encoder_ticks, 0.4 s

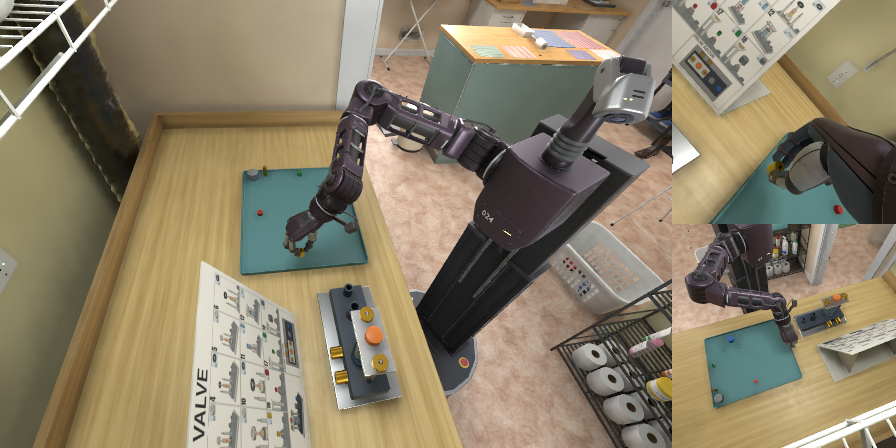R joints 111 49 -117 104 63 -63 76, 565 -211 88, 0 0 -100, 98 -21 0, 9, tips 13 27 105, 20 48 105, 5 49 105, -8 36 47, -19 35 43. Torso joints 752. Base. Camera 784 187 723, -41 -51 -76, -84 54 9
3306,2605,715,3229,2770,1334,2912,9,13,27,105,20,48,105,5,49,105,-8,36,47,-19,35,43,752,0,0,2048

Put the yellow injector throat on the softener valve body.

3341,2470,734,3280,2803,1281,3020,0,13,36,102,19,45,104,5,45,103,-8,36,47,-18,35,43,751,0,0,2048
